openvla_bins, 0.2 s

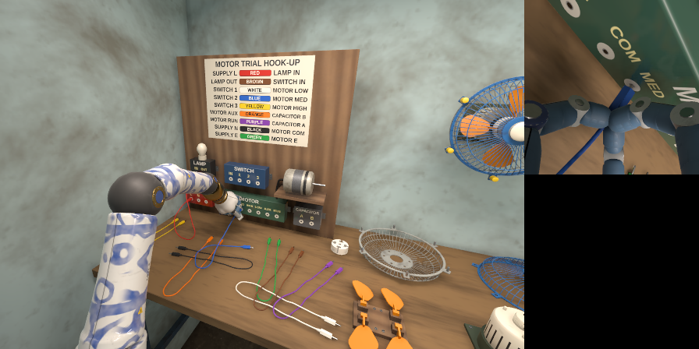R -101 159 967, 33 51 79, 94 -27 -21, 0, tips 0 -9 132, 5 3 129, -7 6 134. Base. Camera 547, 2 -94 -33

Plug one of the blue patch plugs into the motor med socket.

129 127 130 131 129 126 36 128 128 128 128 128 128 128 128 127 128 128 128
